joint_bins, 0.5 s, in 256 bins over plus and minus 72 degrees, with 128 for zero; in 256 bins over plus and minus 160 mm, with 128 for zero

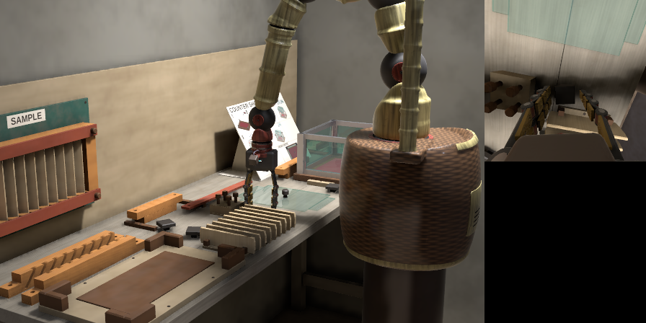R joints -8 14 60 93 2 12 88, 444 61 887, 1 1 -100, -99 -15 -1, 64. Torso joints 391. Base. Camera -380 1958 1556, 41 -88 -25, -91 -42 -1

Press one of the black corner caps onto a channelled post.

128 128 128 128 127 128 129 31 128 128 128 128
